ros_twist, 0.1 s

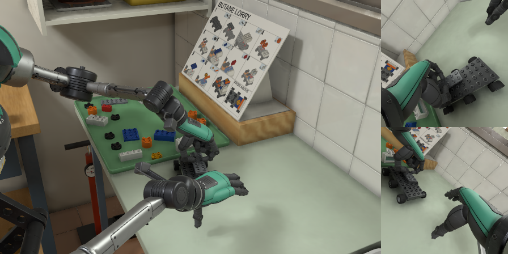R 567 -95 65, 26 29 -92, 77 52 38, 96, tips 15 -12 123, 21 106 124, 4 106 125, -13 107 122, -28 104 102. L 564 110 39, -1 0 -100, -100 0 1, 8, tips 17 -31 107, 18 -62 108, 6 -45 64, -10 -42 57, -22 -41 52. Base. Camera 391 -802 674, 14 86 -49, 99 -16 1

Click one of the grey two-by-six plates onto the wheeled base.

right_twist: {linear: {x: 0.000, y: 0.000, z: 0.000}, angular: {x: 0.00, y: 0.00, z: 0.00}}
right_gripper: {position: 0.096}
right_thumb: {thumb_x: 0.000, thumb_y: 0.000, thumb_z: 0.000}
right_index: {index_x: 0.000, index_y: 0.000, index_z: 0.000}
right_middle: {middle_x: 0.000, middle_y: 0.000, middle_z: 0.000}
right_ring: {ring_x: 0.000, ring_y: 0.000, ring_z: 0.000}
right_little: {little_x: 0.000, little_y: 0.000, little_z: 0.000}
left_twist: {linear: {x: -0.001, y: 0.002, z: -0.034}, angular: {x: 0.00, y: -0.07, z: 0.00}}
left_gripper: {position: 0.000}
left_thumb: {thumb_x: 0.000, thumb_y: 0.000, thumb_z: 0.000}
left_index: {index_x: 0.000, index_y: 0.000, index_z: 0.000}
left_middle: {middle_x: 0.000, middle_y: 0.000, middle_z: 0.000}
left_ring: {ring_x: 0.000, ring_y: 0.000, ring_z: 0.000}
left_little: {little_x: 0.000, little_y: 0.000, little_z: 0.000}
cmd_vel: {linear: {x: 0.000, y: 0.000}, angular: {z: 0.00}}
